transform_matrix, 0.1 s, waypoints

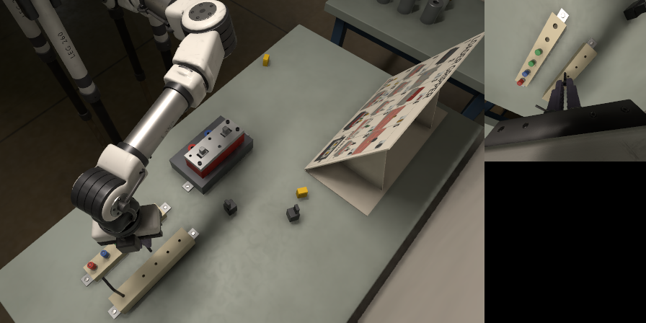R 714 -369 126, 1 1 -100, 63 77 1, 8. Base. Camera 1019 -390 823, -35 36 -87, 74 67 -2
matrix: -0.773 0.634 0.009 0.714 0.634 0.773 0.007 -0.369 -0.003 0.011 -1.000 0.126; gripper: 0.008
base: 0.000 0.000 0.000

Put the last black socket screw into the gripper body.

matrix: -0.961 0.277 0.004 0.691 0.277 0.961 0.007 -0.317 -0.002 0.008 -1.000 0.142; gripper: 0.000
base: 0.001 0.001 0.000
